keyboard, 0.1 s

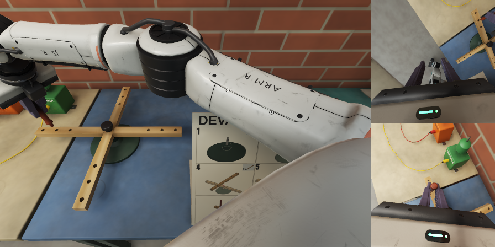R -429 336 353, -45 86 23, 47 0 88, 13. L -443 157 17, 0 100 0, 45 0 89, 54. Base. Head -31 48. Camera 502, 0 74 67, 100 0 0

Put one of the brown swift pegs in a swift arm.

R> f4 x13
